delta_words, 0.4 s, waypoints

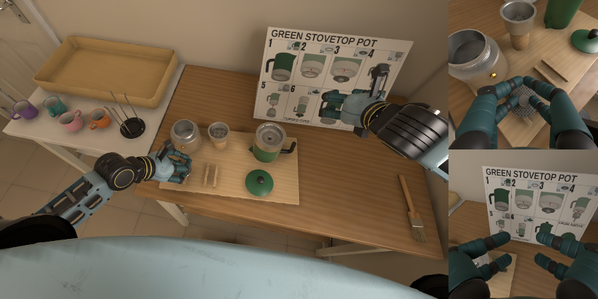R 288 418 365, -3 57 82, 100 0 4, 32, tips 19 -24 109, 19 24 109, -19 24 109, -19 -24 109. L -124 610 275, 52 74 42, 63 0 -78, 0, tips 18 6 130, 19 -7 130, -19 -15 131, -19 17 130. Base. Head 8 62. Camera 674, 0 88 47, 100 0 0

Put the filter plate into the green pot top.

R right 1 open 1i500500500m500500500r500500500 L right 116 up 89 away 32 cw 4t500498499i500503498m500505498r500496498 B500500500
